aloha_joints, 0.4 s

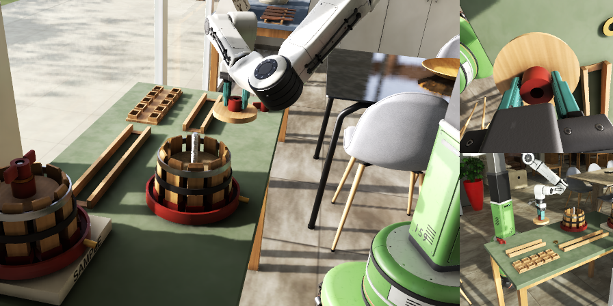R joints -35 49 99 118 -50 -101 -145, 587 -204 153, 0 0 -100, 89 -45 0, 44. Torso joints 581. Base. Camera 896 1100 692, -20 -86 -47, -98 19 7
[-0.603, 0.858, 1.729, 2.059, -0.865, -1.769, -2.539, 0.46, 0.581, 0.000, 0.000, 0.000]

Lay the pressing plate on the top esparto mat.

[-0.828, 1.065, 1.685, 2.113, -1.077, -1.733, -2.372, 0.36, 0.582, 0.000, 0.000, 0.001]
